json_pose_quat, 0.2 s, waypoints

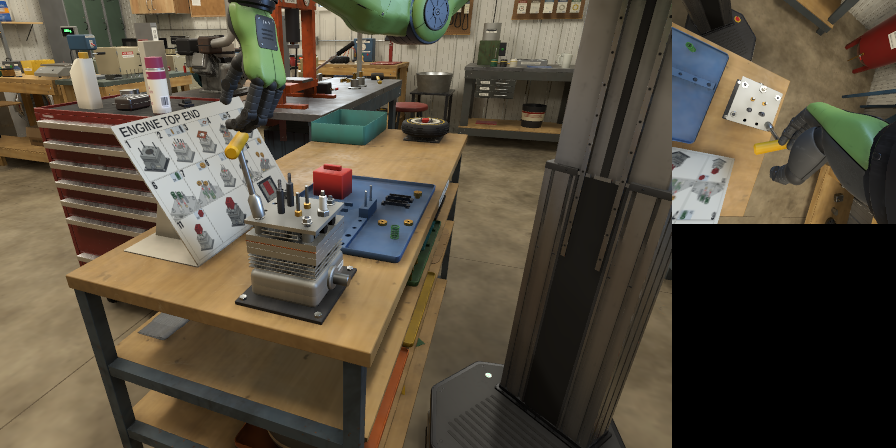R 652 -193 1137, 35 -55 -76, -19 75 -63, 36, tips 15 20 125, 21 70 126, 4 71 126, -12 71 122. Base. Camera 867 413 1240, -49 -77 -42, -84 54 -1
{"arm": {"position": [0.652, -0.193, 1.137], "rotation": [0.138, -0.147, 0.926, -0.318], "gripper": 0.036, "thumb": [0.015, 0.020, 0.125], "index": [0.021, 0.070, 0.126], "middle": [0.004, 0.071, 0.126], "ring": [-0.012, 0.071, 0.122]}, "base": [0.000, 0.000, 0.000]}

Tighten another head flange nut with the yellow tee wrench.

{"arm": {"position": [0.656, -0.189, 1.137], "rotation": [0.151, -0.342, 0.878, -0.299], "gripper": 0.033, "thumb": [0.015, 0.022, 0.125], "index": [0.021, 0.071, 0.126], "middle": [0.004, 0.070, 0.125]}}
